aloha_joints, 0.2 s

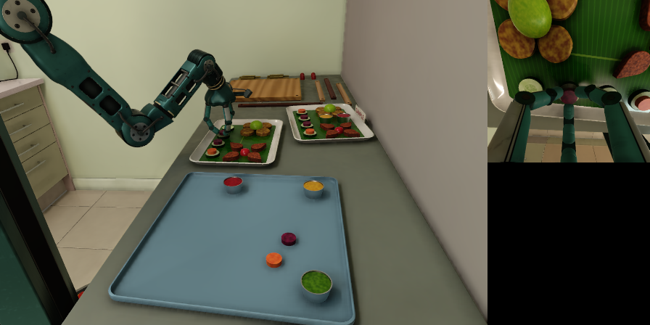R joints -16 25 104 14 -91 164, 519 157 31, 0 0 -100, -79 -62 0, 24, tips 0 -19 152, 18 10 152, -18 10 152. Torso joints 585. Base. Camera 287 -838 427, 25 85 -46, 95 -32 -6
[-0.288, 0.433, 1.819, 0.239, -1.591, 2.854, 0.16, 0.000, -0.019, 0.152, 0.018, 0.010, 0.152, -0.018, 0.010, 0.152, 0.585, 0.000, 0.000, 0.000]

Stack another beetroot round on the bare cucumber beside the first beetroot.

[-0.287, 0.430, 1.814, 0.240, -1.583, 2.852, 0.15, 0.000, -0.019, 0.152, 0.018, 0.010, 0.152, -0.018, 0.010, 0.152, 0.585, 0.000, 0.000, 0.000]
